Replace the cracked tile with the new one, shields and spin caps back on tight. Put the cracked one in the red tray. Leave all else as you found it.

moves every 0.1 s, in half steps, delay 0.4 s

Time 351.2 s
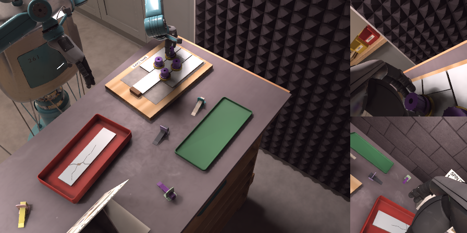C552 R414719467500600500569500428096t515488623i521606624m504606625e337691447 L483764543500600500475500403033t515478625i524430626m507430625e461702586

L500500500500504500500t502477492i498511496m499511495
L499500498500528500500t502475491i498512496m499512495e498492513
L500500500500558500500
L500500500498584501500t501479493
L502500499498600501500t501480494m500510496e494498571
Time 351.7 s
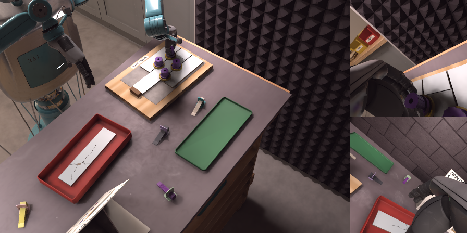C552 R414719467500600500569500428096t515488623i521606624m504606625e337691447 L483764543500600500475500403023t515473624i524435625m507435625e461702586

L502500499500606500500t501482495i499510498m500509497
L500500500500606500500t501484495i499508498m500508497
L500500500498606501500t501486496i499507498m500507498e488556608
L500500500500608500500t500488497i499506498m500506498e482576609
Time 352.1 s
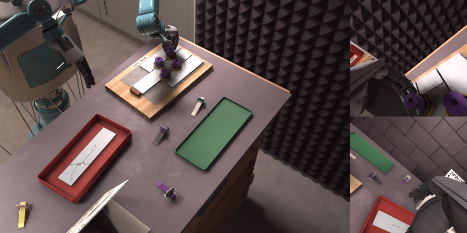C552 R414719467500600500569500428096t515488623i521606624m504606625e337691447 L483764542500600500440500420020t516471624i524436625m506436625e461701592

L501500502500608500500t500490497i499505498m500505498
L500500500500608500500t500490498i499505499
L500500500501606502500t500491498m500504499
L501500502501604502500t500488497m500505498
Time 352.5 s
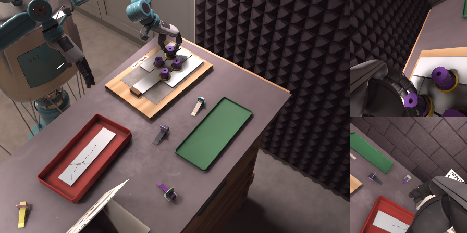C552 R414719467500600500569500428096t515488623i521606624m504606625e337691447 L483764542500600500400500496021t515472624i524437625m506436625e458711618

L500502500500600500500i499506498
L500502500500596500500t500490497
L500500500501596502500i499505498m500504498
L500500500501598502500
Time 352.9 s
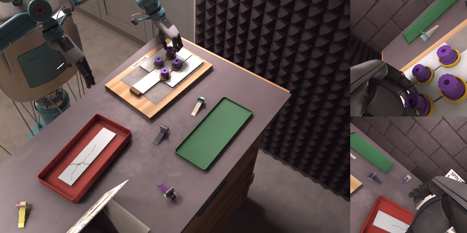C552 R414719467500600500569500428096t515488623i521606624m504606625e337691447 L483764542500600500421499561022t515473624i524436625m506436625e453720630

L500500500501600502500t499487497i499507498m500506498
L500500500501604502500t499484496i499509498m500508498
L500500500501608502500t499483495i498510497m500509497e540470417
L499500498501610502500t499484495
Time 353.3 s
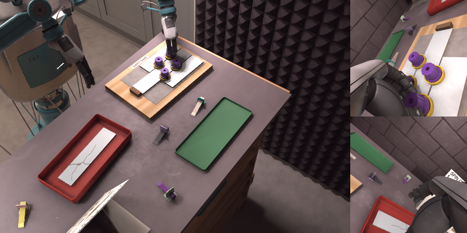C552 R414719467500600500569500428096t515488623i521606624m504606625e337691447 L483764542501600501481500598021t516472624i524436625m506436625e452722632

L499500498502610501500t499487496i498509497m500507497
L499500498502610501500t498488497i499508498e528486390
L499500498502610501500t498489497m500506498e518480391
L500500500502610501500i499507498
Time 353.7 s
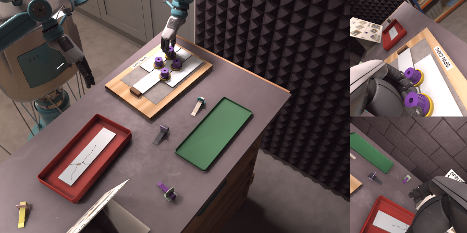C552 R414719467500600500569500428096t515488623i521606624m504606625e337691447 L483764543501600500554500584021t516471624i524436625m506436625e459717619

L500500500504608501500t498490497e501486412
L499500498504608499500e498476421
L499498498504590499500e492470446
L499498498502548501500t500490497
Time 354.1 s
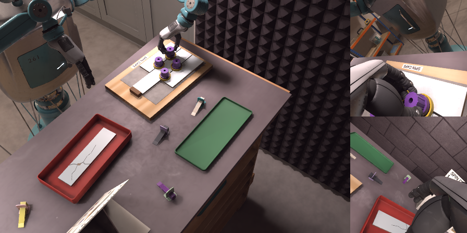C552 R414719467500600500569500428096t515488623i521606624m504606625e337691447 L483764543501600499598500520021t516471624i524435625m506436625e464714598

hold
L500498500502502499500
Lt500488497i499507498m500507497
Lt500487497i499508498
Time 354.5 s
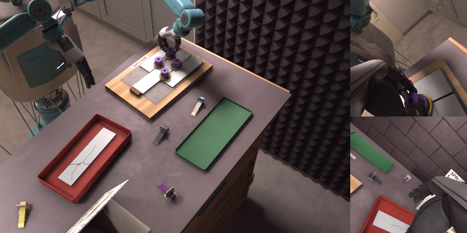C552 R414719467500600500569500428096t515488623i521606624m504606625e337691447 L483764543500600499585499448021t515472624i524436625m506435625e464710583

L500498500500498500500t500493498i499504499m500504498
L500498500500494500500t500499500i499500500m500501500
L499498498500486500500t500501500i500499500m500499500
L499498498500474500500t500501500i500498500m500498500
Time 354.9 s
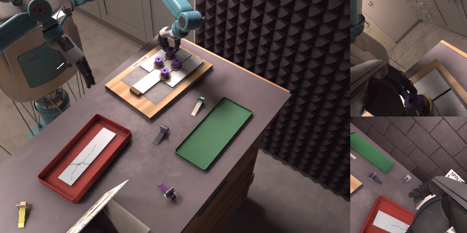C552 R414719467500600500569500428096t515488623i521606624m504606625e337691447 L483764543500600500582500443021t515472624i524436625m506436625e463709582

L500500500500454500500t500502500i500498500m500498500e501500518
L500500500500422500500t500503500i500498500m500498500
L500500500499400498500i500497500m500497500e501502566
L501502502500392500500t500501500i500498500m500498500
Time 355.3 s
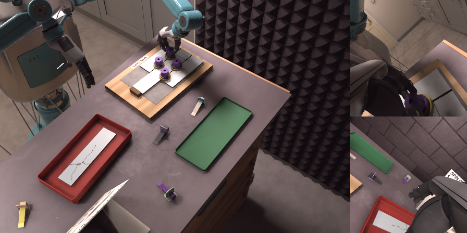C552 R414719467500600500569500428096t515488623i521606624m504606625e337691447 L483764543500600500585500447024t514473624i524435626m506434626e463710583

L499500502500390500500i500498500m500498500
L498500501500390500500t501500500
L500500500500390500500t501501500
L501500502498390501500
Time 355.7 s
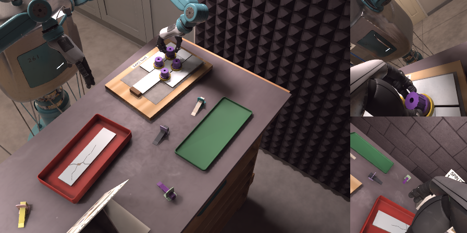C552 R414719467500600500569500428096t515488623i521606624m504606625e337691447 L483764542501600500600499497029t514476624i524432626m506432626e464710591

L498500501498390499500
L498500501498392499500
L500500500498396499500
L500500500498400499500
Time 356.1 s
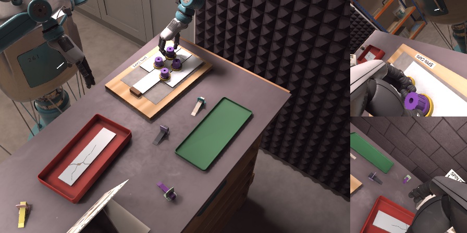C552 R414719467500600500569500428096t515488623i521606624m504606625e337691447 L483764542500600501571499570031t515476624i524430626m506430626e461713612

L499498498498402501500
L499498498498404501500
L500500500500404500500
L500500500500400500500
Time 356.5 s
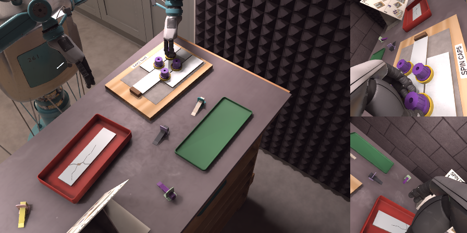C552 R414719467500600500569500428096t515488623i521606624m504606625e337691447 L483764543500600501499499600032t515477624i524430626m506430626e453720630

L502498499499394498500
L502500499499390498500e534448425
L501500498499388498500
L502498499502388499500e532444395
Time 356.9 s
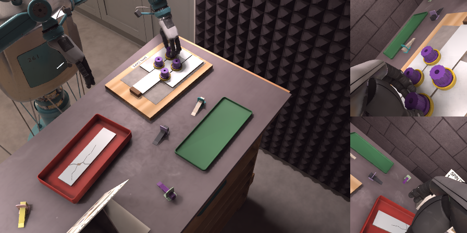C552 R414719467500600500569500428096t515488623i521606624m504606625e337691447 L483764543499600501434499575032t515477624i524430626m506430626e452722632

L500500500502390501500e523448393
L500500500502390499500e513454396
L498500501502390499500
L498500501502388499500
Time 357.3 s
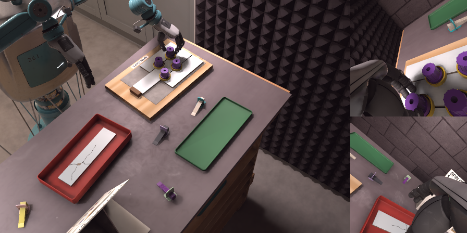C552 R414719467500600500569500428096t515488623i521606624m504606625e337691447 L483764542500600499400500506032t515477624i524430626m506430626e458712618

L499500498501390502500e500486421
L499500498500424500500
L500498500499468498500
hold
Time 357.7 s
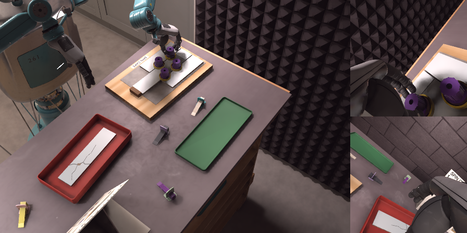C552 R414719467500600500569500428096t515488623i521606624m504606625e337691447 L483764543500600499427500431032t515477624i524430626m506430626e462704597

hold
Lt500499501i499502500m500502500
Lt500495501i499506500m500506500
Lt500495500i500506500
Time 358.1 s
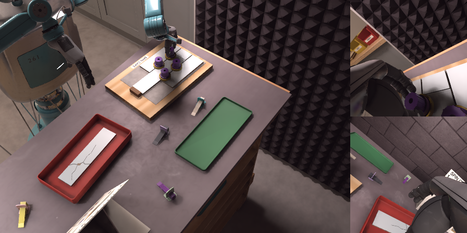C552 R414719467500600500569500428096t515488623i521606624m504606625e337691447 L483764542500600500475500403032t515477624i524430626m506430626e462702586

Lt500497499i500501499m500501499
Lt501490498i500504499m500504498
Lt501483495i499507498m500507497
Lt502477493i498511497m499511496
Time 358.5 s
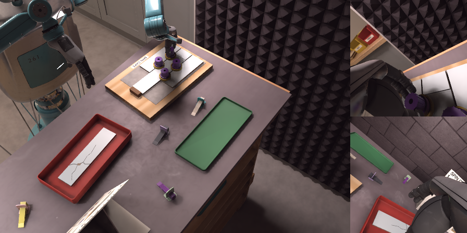C552 R414719467500600500569500428096t515488623i521606624m504606625e337691447 L483764543500600499474500403026t515474625i524434626m506433626e462703586

L500500500500520500500t502477492i498511497m499511496
L500500500500548500500t502478493
L500500500500576500500t501480494i499510497m500510497e496492545
L501500502500596500500t501482494i499509497m500509497
L501500502500606500500t501483495i499508498m500508497
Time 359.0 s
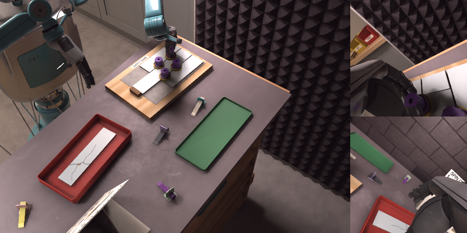C552 R414719467500600500569500428096t515488623i521606624m504606625e337691447 L483764542500600500473500404021t516471624i523436625m506435625e462703586

L501500502500606500500t500485495i499506498m500506497e489520591
L500500500501606502500t500486496m500506498
L500500500501608502500i499505498m500505498
L501500502500608500500i499506498
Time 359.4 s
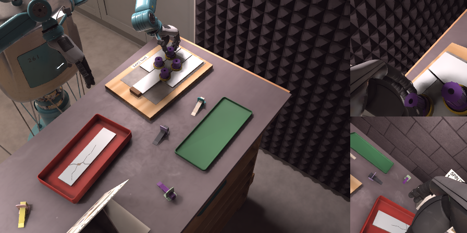C552 R414719467500600500569500428096t515488623i521606624m504606625e337691447 L483764542500600500423500436021t516472624i524436625m506436625e461702595

L502500501498608501500t500485496i499507498m500507498
L502500501498604501500t500484495i499508498
L502500501498600501500
L502502501500598500500m500507497
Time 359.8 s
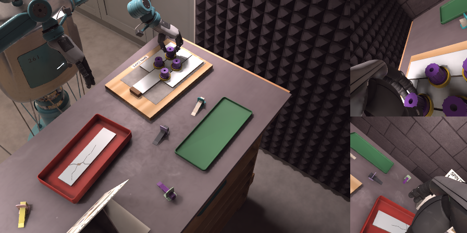C552 R414719467500600500569500428096t515488623i521606624m504606625e337691447 L483765542499600501401499510022t516472624i524436625m506435625e458709616

L502500501499596502500t499484496
L502500501499594502500
L502500499499596502500
L502502499501598502500t499486496i499507498m500506498
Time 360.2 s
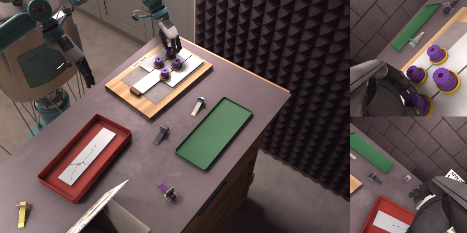C552 R414719467500600500569500428096t515488623i521606624m504606625e337691447 L483765542500600501436500576021t516472624i524436625m506435625e452721631

L502502499501602502500
L502500499501606502500t499487496i499506498
L502500499501608502500t499488496e538470408
L501500498501608504500t499488497
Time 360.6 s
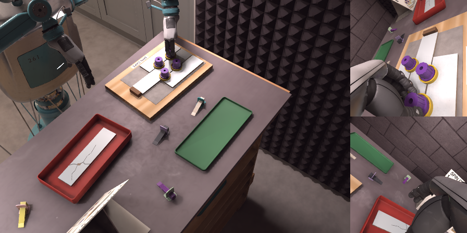C552 R414719467500600500569500428096t515488623i521606624m504606625e337691447 L483765543501600501501499600021t515471624i524436625m506435625e453722631

L501500498501608504500
L501500498501608502500t500485496i499508498m500508497e521490394
L499500498501608502500
L499500498502608501500e504484407
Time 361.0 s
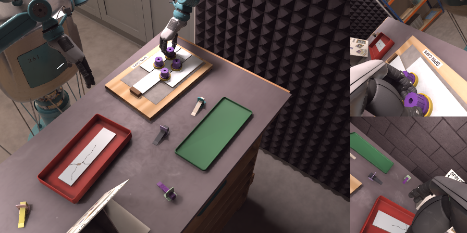C552 R414719467500600500569500428096t515488623i521606624m504606625e337691447 L483765543501600500571499570021t515471624i524435625m506435625e460716616

L499500498502608501500t500486496
L499500498502602499500e496478437
L499500498502564499500t500487496m500507498
L499498498502524499500
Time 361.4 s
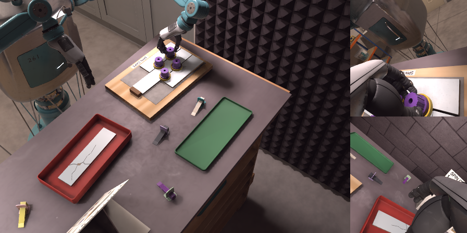C552 R414719467500600500569500428096t515488623i521606624m504606625e337691447 L483765543500600499600500498021t515471624i524436625m506435625e464714595

hold
Lt500487497i498506499m500506498
L498500501500498500500t500491498i499505499m500505498
L500500500500496500500t500497499i500502499m500502499
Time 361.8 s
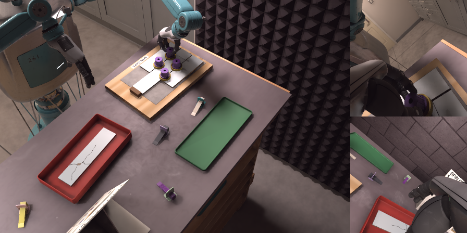C552 R414719467500600500569500428096t515488623i521606624m504606625e337691447 L483765543500600500582500443021t515472624i524436625m506435625e463710582

L499500498500490500500t500500499i501500500m500499500
L499500498500478500500t500501500i500499500m500499500
L500500500500464500500t500501500i500498500m500498500e501500512
L500500500500434500500t500502500i500497500m500497500
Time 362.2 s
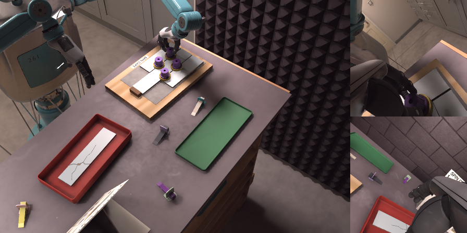C552 R414719467500600500569500428096t515488623i521606624m504606625e337691447 L483765543500600500582500443022t515472624i524436625m506435625e463710582

L500500500500406500500t500503500i500496500m500496500e500500556
L501500502498394501500
L501500502500390500500m500499500
L500500500500390500500i499499500
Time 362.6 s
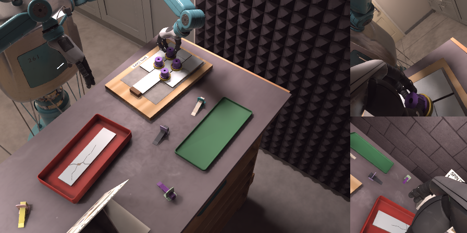C552 R414719467500600500569500428096t515488623i521606624m504606625e337691447 L483765542500600500593500462026t515474624i525434625m506433625e464710584

L500500500499390498500
L500498500498390499500
L498498501498390499500t501500500
L500500500498394499500
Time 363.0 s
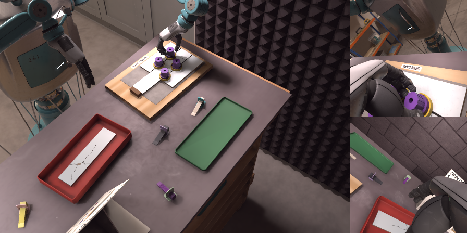C552 R414719467500600500569500428096t515488623i521606624m504606625e337691447 L483765543500600501592499539032t514476624i525430625m506429625e463711599

L500500500498398499500
L500500500498402501500
L500500500498404501500
L500498500499404498500
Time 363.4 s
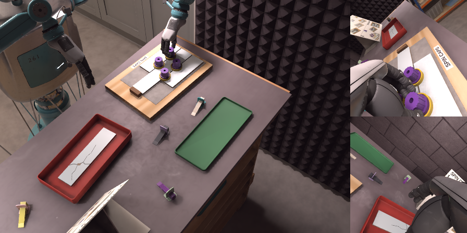C552 R414719467500600500569500428096t515488623i521606624m504606625e337691447 L483765543500600501535499594032t515476624i524430625m506430625e458716621

L499498498499404498500
L499500498498402501500
L500500500498396501500
L502498499499392498500e531454437
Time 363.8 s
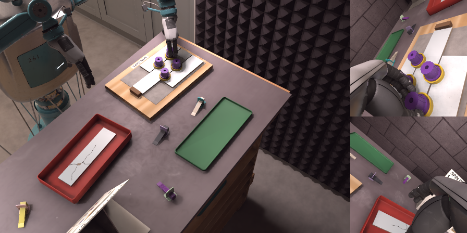C552 R414719467500600500569500428096t515488623i521606624m504606625e337691447 L483765543500600501456499590032t515476624i524430625m506430625e451723633

L501498498499390498500
L502498499500388500500
L500502500502388499500e529446392
L500502500502390499500e519450388
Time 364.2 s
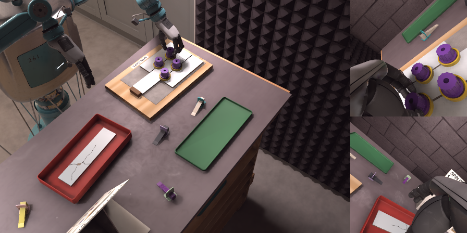C552 R414719467500600500569500428096t515488623i521606624m504606625e337691447 L483765543499600500411499545032t515476624i524430625m506430625e454720629

L500498500502390499500
L498500501502390501500e508484408
L498502501501390502500e501482418
L499500498500404500500
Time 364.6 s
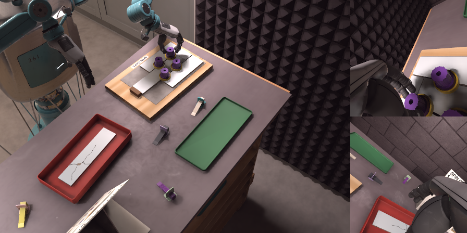C552 R414719467500600500569500428096t515488623i521606624m504606625e337691447 L483765542500600499406500466032t515476624i524430625m506430625e461709610

L499498498502444499500e498494463
L500500500
L501500502500498500500
hold
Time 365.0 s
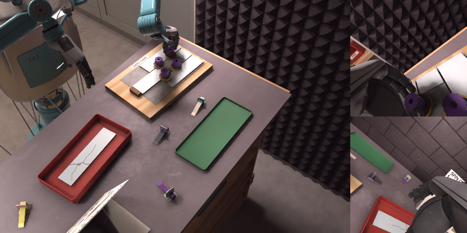C552 R414719467500600500569500428096t515488623i521606624m504606625e337691447 L483765543500600499460499408032t515476624i524430625m506430625e462704590

L500500500t500497500i500504500m500504500
Lt500495500i500505500m500505500
Li500505500m500505500
Lt500499500i500504500m500504500
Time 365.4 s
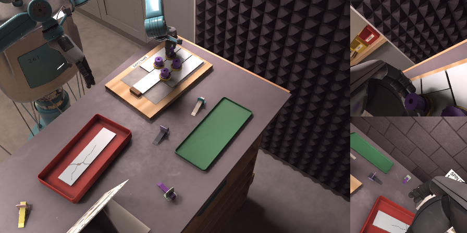C552 R414719467500600500569500428096t515488623i521606624m504606625e337691447 L483765543500600500475500403032t515476624i524430625m506430625e462703586

Lt500493498i500504499m500504498
Lt501481494i499508497m500508496
L500500500500508500500t502474491i498511496m500511495
L500500500500534500500t502477492
L500500500500564500500t502476492i498511497m499512496
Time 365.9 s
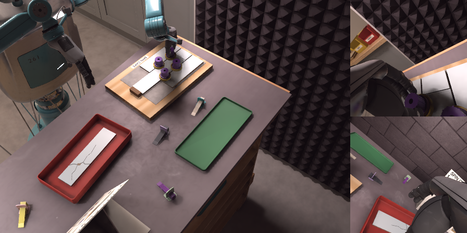C552 R414719467500600500569500428096t515488623i521606624m504606625e337691447 L483765543500600500475500403024t515474624i524435626m506434626e462703586

L501500502500588500500e495492556
L501500502500600500500t501478493m499511496
L501500502500606500500t501479493i499509497m500509496
L501500502498608501500t500482495i499508498m501508497
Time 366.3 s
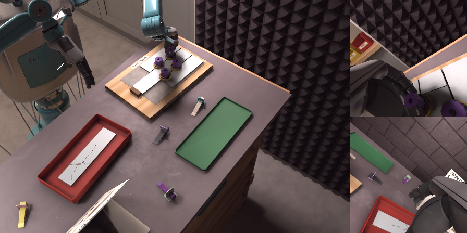C552 R414719467500600500569500428096t515488623i521606624m504606625e337691447 L483765542500600500458500409021t516471624i524436625m506435625e462703587

L501500502498608501500t499484495i499507498m501507497
L502500501500608500500t499485496i499506499m500506498
L502500501500608500500t499486496i499506498
L502502501500606500500m500505498
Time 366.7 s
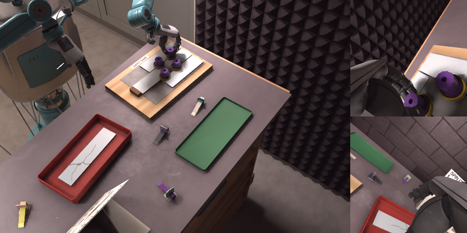C552 R414719467500600500569500428096t515488623i521606624m504606625e337691447 L483765542500600500408500462021t517472624i524436625m506436625e461704602

L502502501498602501500t499487497i499505498
L502502501499600502500
L502502501499596502500t499485495i499507498m500506497
L502502499499594502500t499484495m500507497
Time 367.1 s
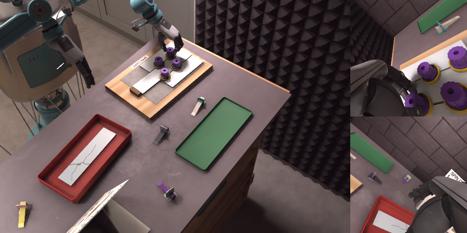C552 R414719467500600500569500428096t515488623i521606624m504606625e337691447 L483765542500600501408500539022t516472624i524436625m506436625e456715623

L502500499498596501500t499483495
L502500499500598500500t499481494i498509497m499509497
L502500499501600502500t499480494
L502500499501604502500
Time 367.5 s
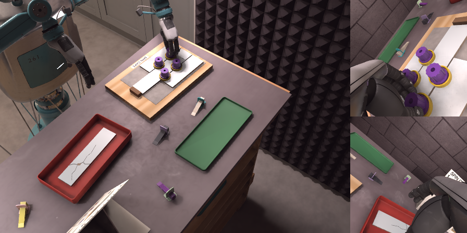C552 R414719467500600500569500428096t515488623i521606624m504606625e337691447 L483765543500600501458499591021t516472624i524435625m506435625e451723633

L502500499499608502500e540472415
L501500498499608502500
L501500498501608502500
L501500498502608501500t499482494e526486390
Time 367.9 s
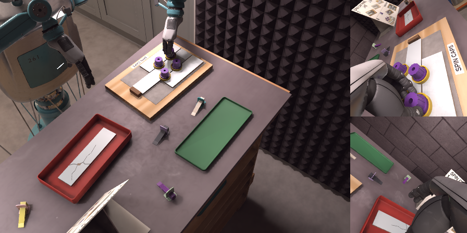C552 R414719467500600500569500428096t515488623i521606624m504606625e337691447 L483765543501600501529499596021t516471624i523435625m506435625e455720627

L501500498502608501500
L499500498501608502500t498483495e509484402
L499500498501608502500
L499500498502608499500e498482428
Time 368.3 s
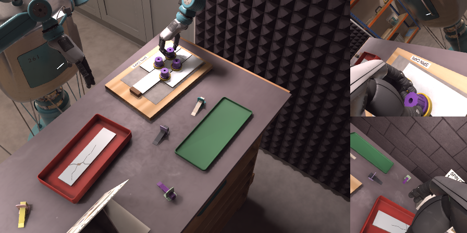C552 R414719467500600500569500428096t515488623i521606624m504606625e337691447 L483765543501600499589500546021t516471624i523435625m505435625e462715608

L499500498502584499500e496478449
L499500498502542501500
hold
Lt498486496i500507499m501507498
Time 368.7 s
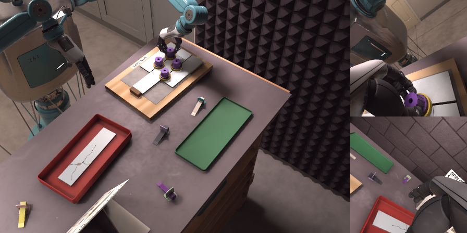C552 R414719467500600500569500428096t515488623i521606624m504606625e337691447 L483766543500600499595500468021t516471624i523435625m505435625e464713588

Lt498489497i500506499m501505498
L499500498500498500500t499494498i500503499m500503499
L500500500500494500500t500499500i499500500m499501500
L500500500499486498500t500501500i499499500m499500500
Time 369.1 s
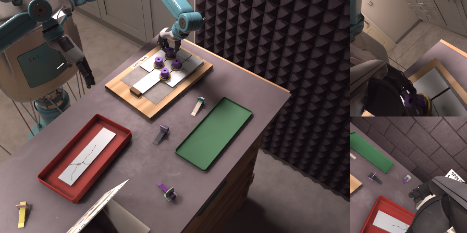C552 R414719467500600500569500428096t515488623i521606624m504606625e337691447 L484766543500600500582500443021t515471624i523435625m505435625e463710582

L499500498499474498500t500501500i499498500m500499500
L499500498500450500500t500501500i500498500m500498500
L500500500500418500500t500502499i500498499m500498499e502504543
L501500502500398500500t500502500i500498500
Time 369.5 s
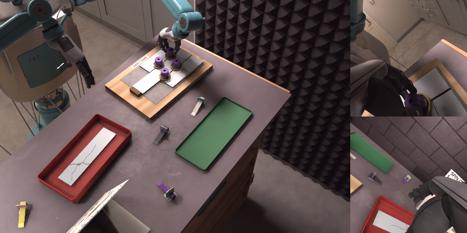C552 R414719467500600500569500428096t515488623i521606624m504606625e337691447 L483765543500600500584500446024t515473624i524434625m506434626e464710582

L499500502500390500500
L500502500500390500500m500498500
L500500500498390501500t500501500
L501498502498390501500m501499500
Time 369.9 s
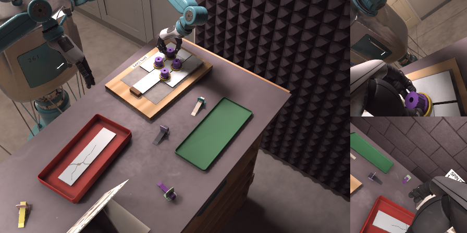C552 R414719467500600500569500428096t515488623i521606624m504606625e337691447 L484765542501600500599499489028t515474624i524432625m505432625e464711587

L501498502499390498500
L500500500499392498500
L498500501498396499500i500499500
L498498501498400499500
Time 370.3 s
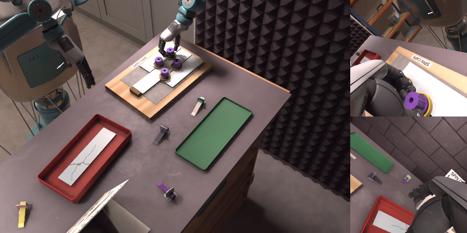C552 R414719467500600500569500428096t515488623i521606624m504606625e337691447 L483766542500600501576499565031t515476624i524430625m506430625e462714607

L499498498498402499500
L499500498498404499500
L500500500498404501500
L500498500500404500500
